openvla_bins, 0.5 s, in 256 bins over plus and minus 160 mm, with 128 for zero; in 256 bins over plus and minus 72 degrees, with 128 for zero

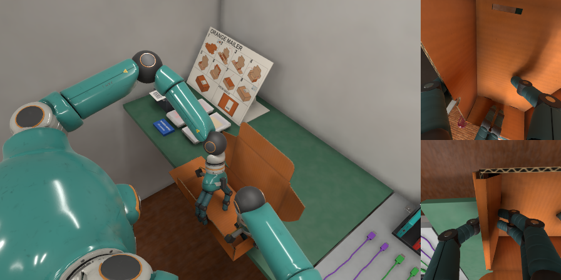R 125 296 849, 14 65 75, -60 -55 58, 16, tips 0 -16 144, 12 19 146, -12 17 146. L 16 232 919, 1 95 32, 74 -23 64, 80, tips 0 44 144, 12 -53 147, -12 -54 146. Base. Camera 840, 2 -71 -70

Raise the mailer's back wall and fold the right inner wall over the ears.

128 128 128 128 128 128 1 128 131 127 128 126 127 128 126 127 128 128 128 128 128 128 174 128 128 128 128 128 128 128 128 128 128 128 128
